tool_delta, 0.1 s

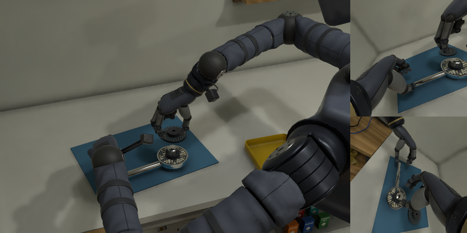R -4 811 1051, 0 100 0, -99 0 -13, 39, tips 15 20 124, 24 74 125, 6 74 125, -10 40 66, -21 39 60. L -145 848 971, 18 91 38, 47 26 -84, 37, tips 15 -21 124, 21 -73 125, 4 -73 126, -12 -74 122, -27 -76 109. Base. Camera 926, 0 58 81, 100 0 0

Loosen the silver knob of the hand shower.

R500500500500500500501t500500500i500500500m500500500r500500501l501500499 L493504518500500501501t500500500i500500500m500500500r500500500l500500500 B500500500
